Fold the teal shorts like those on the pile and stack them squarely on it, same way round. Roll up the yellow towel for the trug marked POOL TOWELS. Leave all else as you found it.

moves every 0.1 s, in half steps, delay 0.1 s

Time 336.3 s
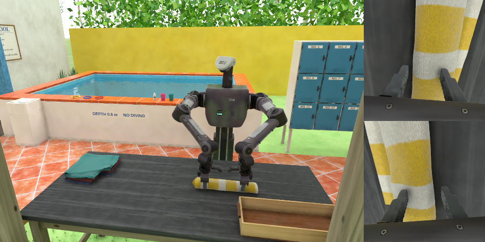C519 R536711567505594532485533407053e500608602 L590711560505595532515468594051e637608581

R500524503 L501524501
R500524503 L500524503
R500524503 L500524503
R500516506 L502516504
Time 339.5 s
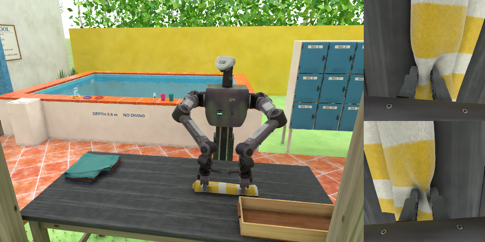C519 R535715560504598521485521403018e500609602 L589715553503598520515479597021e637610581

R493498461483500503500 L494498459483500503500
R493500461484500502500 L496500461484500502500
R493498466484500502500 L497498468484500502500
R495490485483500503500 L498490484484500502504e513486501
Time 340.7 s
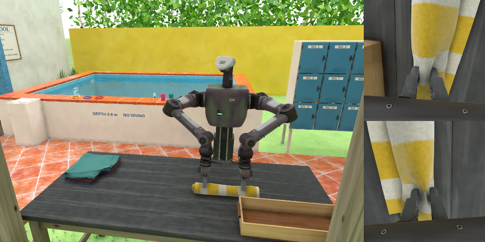C519 R534708557497598480485479403016e485601608 L589708549497598479515521597017e651602583

R504496528476500505500 L505496527477498504500
R504500528476500505500 L505498530476498505504
R505502532475500504504e493504502 L505502530475500504500
R505504532475500504500 L507504531476500502500
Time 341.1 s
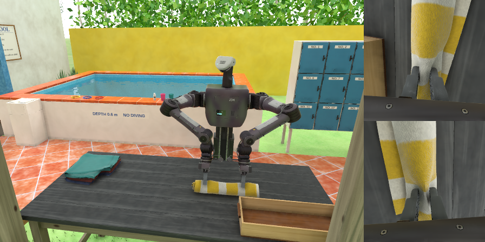C519 R535708563494592462486462409016e481601611 L590708555494592462514539591016e657603584

R504504531477500504500 L505504530477500504500
R504506534477500504500 L505506530476500505500
R505508532475500504500e497532503 L504506531475500504500
R505510532476500505500e496544504 L505510532476500502500
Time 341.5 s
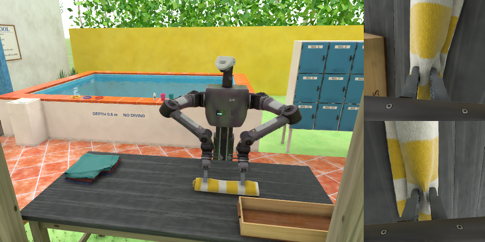C519 R536709570492584446487446417015e480603611 L591709561491584446513555583016e658605585

R504512531477500504500e497538503 L505512530477500504504
R504514528479500502500e508524497 L504514528480500503500
R502518527482500502500e518516489 L504516525482500502500
R504520523486500503504e526514484 L504520523484500502500
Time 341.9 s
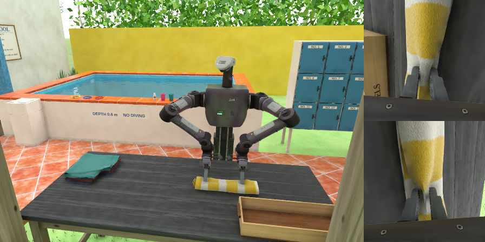C519 R537712576490573433489432428015e480611612 L591712567489574433511568573016e656610584

R502520518489500503500e529512483 L503520517487500502500
R502514513e521506489 L503514511
R502508507500500500500 L503508506500500500500
R499506504
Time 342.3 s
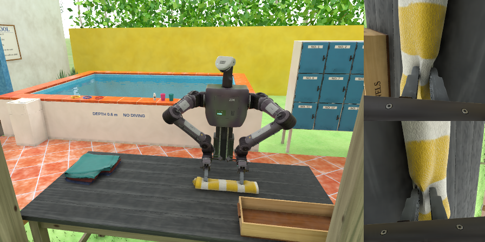C519 R538714579489567427490426434015e485613609 L592714570488567427510574566016e650613583

hold
hold
hold
R500506506504500501510 L502506507504500498510
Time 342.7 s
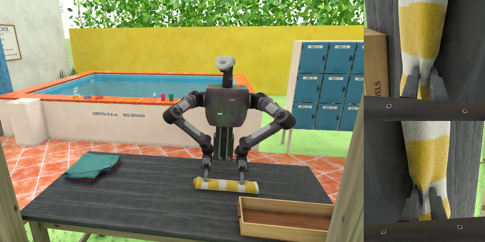C519 R538715579489567427489426434015e486613608 L592715570488567427510574566016e650613583

R500508506504500501519 L502508507504500498519
R500506503 L502506504
R500500500504500498520 L500500500503500500520
R499498499 L500496497
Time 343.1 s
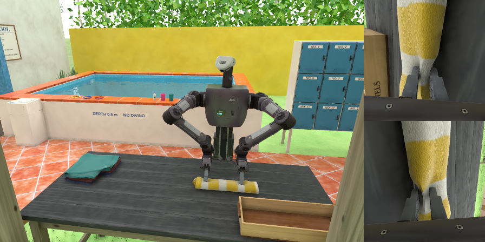C519 R538715579489567427490426433025e485614609 L592715571488567427510574567026e650613583

R498494493501500501504 L500492494501500499504
R500494497
R500496503 L500498503
R502498513501500499500 L502498513
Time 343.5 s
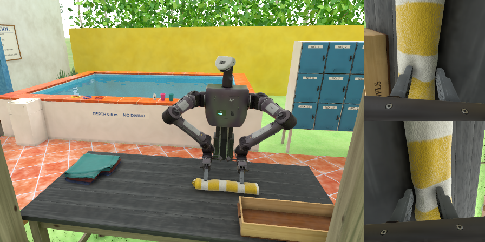C519 R537714578489568428490427433036e484614609 L592714570489568428511573567037e651613583

R505498524 L504496523
R505498530503500500500 L504498528503500500500
R505498530503500500503 L504498528506500500503
R507492525508500500500 L502492527508500500500
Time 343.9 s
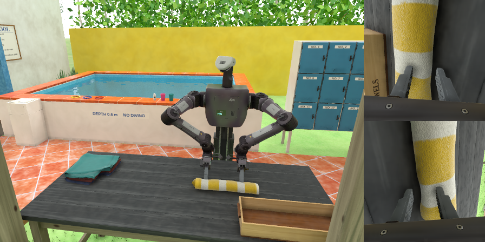C519 R538714583489569429489428432036e482616611 L593714574489569429511572568037e653615584

R505486521516500498508 L501486523514500497507
R500480514520500497500 L500480514520500497500e553530525
R502476507523500496506e470522535 L502478507523500496511e539522520
R499478499523500496500e486510517 L500478497523500496500
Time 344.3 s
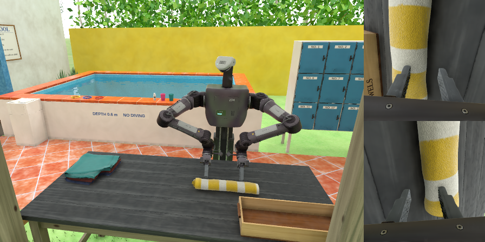C519 R539711587491578438488437423049e474623619 L593711578490578438512563577050e663621588

R500480492523500496509 L500480492523500496509
R498480490523500496500 L498478490523500496500
R498478490521500498509 L498478490523500496509
R498482490521500498500 L498482490523498496500
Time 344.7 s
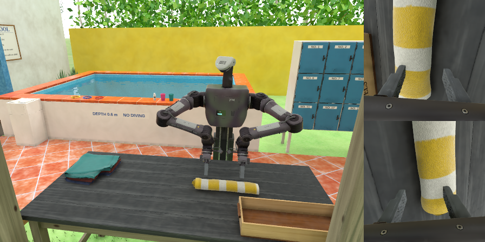C519 R538706585493588452487452413066e472623621 L593706576492588453514548587066e667621590

R500484489523502496509e502472489 L498484490520498497509
R500486489523500496500e507460484 L497488489521500498500
R500490489523500496509e508462486 L498492487523500496508e493476490
R498494487523500496500e508474488 L500494489523500496500e484466488
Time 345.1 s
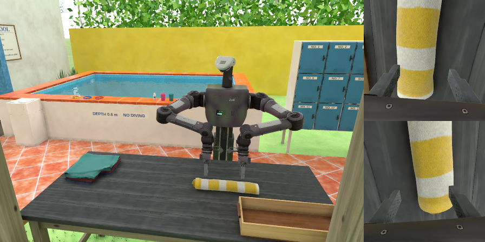C519 R538703582495595468486468406084e472616619 L593703573495595468514532594084e667617589

R497496486520500497508e511478488 L497496489520500497509e484468488
R498498487520500497500e512482487 L497498486520500497500e484482491
R498500487520500497509e516484485 L497500486520500497508e484488491
R498502487518500498500e516490485 L500500486520500497500e481488491
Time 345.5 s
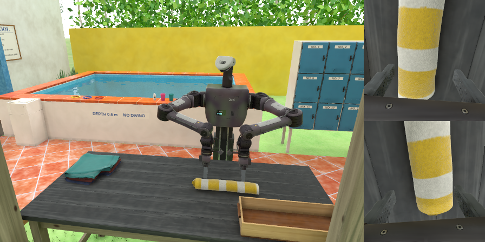C519 R538703579498599484485484403101e474611616 L592703570497599484515517597101e663611587

R498502484518500498507e518496487 L500502486518500498508e478480488
R498504487517500497500e519498485 L498504487517500497500
R498504490516500498500e519494485 L498504487514500497500
R500502494e517496488 L498502496508500500500
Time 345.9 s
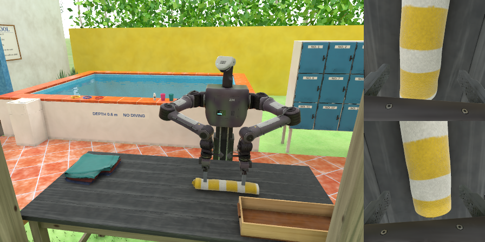C519 R537704575500600498485498401110e478609613 L591703567500600497515503599110e659608585

Re508500494
R500498503500500500500
hold
hold
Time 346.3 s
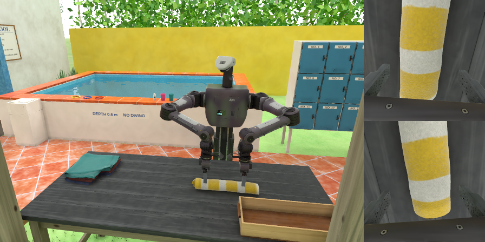C519 R537704575500600500485500401110e479609612 L591704566500600500515500599110e658608584

hold
hold
R504504496 L503504497
R507510487 L505510494
R507514484 L507514493
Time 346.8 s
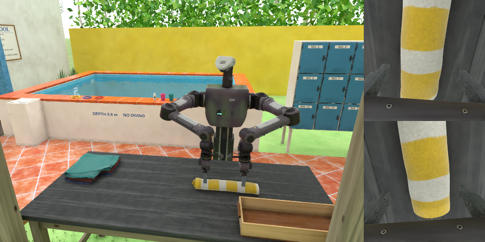C519 R537704574500600500485500401110e480609612 L592704566500600500515500599110e658608584

R507518487 L507518493
R504522493 L503522497
R500524500 L500524503
R500526503 L500526503
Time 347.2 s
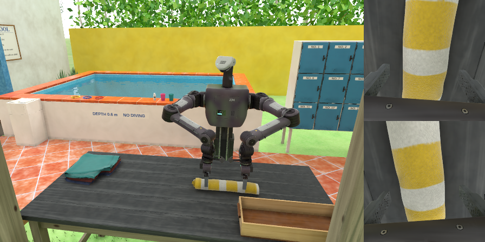C519 R538708571500600501485501401110e483611610 L593708564500600500515500599110e657610584

R500528503 L500528503
R500530503 L500530503
R499528501 L501530501
R500526503 L500524500
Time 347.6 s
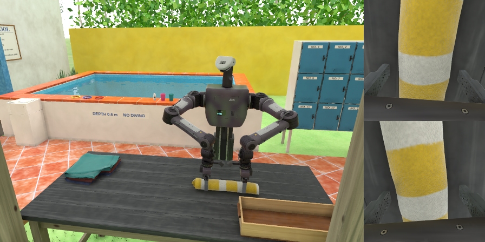C519 R538715571500600500485500401110e484614610 L593715564500600500515500599110e656614584

R501522501 L500520503
L500510503
R500502503
hold
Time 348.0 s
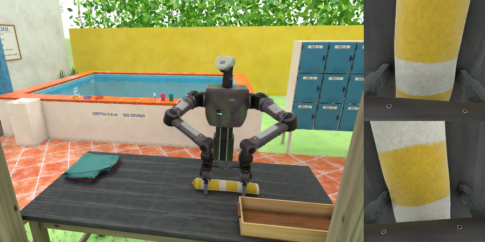C519 R538720571500600500485500401110e485617609 L593720564500600500515500599110e655616584

R500498503500500500497 L500500503500500500497
hold
hold
L501498501500500500497
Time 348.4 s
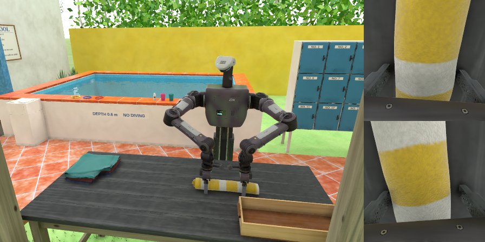C519 R538720571500600500485500401110e485617609 L593720564500600500515500599107e655616584

hold
R500498503500500500497 L501498501500500500497
hold
R500500503500500500497 L500498503500500500497
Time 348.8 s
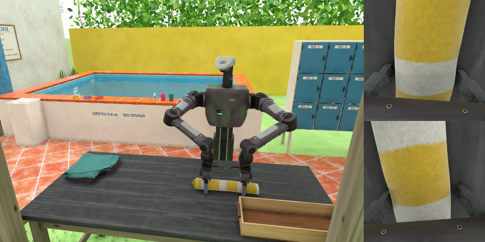C519 R538720571500600500485500401104e485617609 L593720564500600500515500599102e655616585

hold
R500498503499500499497 L499498501500500500496
hold
R501498501500500500497
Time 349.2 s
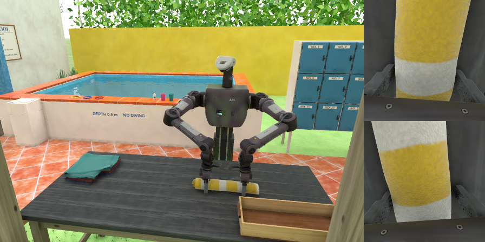C519 R538720571500600500485500401098e485617610 L593720564500600500515500599095e655616584

hold
R500500503500500500497 L501500501499500499497
hold
R499498501500500500497 L500498503500500500497
